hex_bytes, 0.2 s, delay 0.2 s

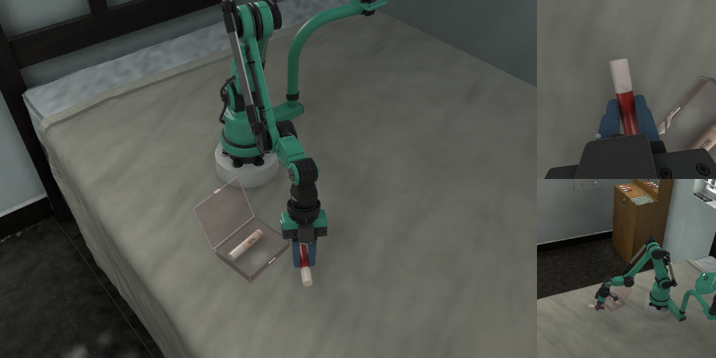R 54 742 564, 2 97 -26, -100 0 -9, 16. Camera 800, -1 69 72, 100 1 0

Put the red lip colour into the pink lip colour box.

79292E7D8742809AEDDCA
